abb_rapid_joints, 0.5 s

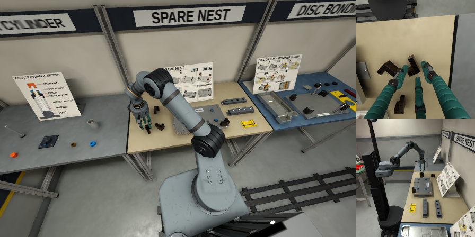R joints 13 -48 50 84 -14 54 -11, 566 214 65, 0 0 -100, -52 85 0, 45. Torso joints 819. Base. Head -17 52. Camera 12 147 786, 59 -18 -78, -29 -96 0
MoveAbsJ [13.2,-48.5,49.6,83.9,-14.3,54.5,-10.7], vmax, fine, tool0;
g_MoveTo 45.0;
Set_torso [818.8];
Set_base [0.0,0.0,0.0];
Set_head [-16.7,51.6];

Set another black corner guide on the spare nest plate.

MoveAbsJ [13.3,-48.0,51.1,83.2,-13.9,53.3,-10.3], vmax, fine, tool0;
Set_base [0.0,-0.1,0.0];
